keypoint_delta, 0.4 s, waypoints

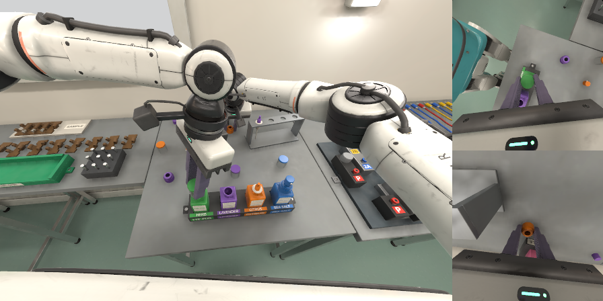R 17 466 519, -4 93 35, -99 0 -11, 32. L -74 336 169, -22 97 -14, -55 0 84, 32. Base. Camera 485, 0 77 64, 100 0 0

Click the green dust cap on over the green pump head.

R500500500485500498515500501 L500508500508500489492501512 B500500500
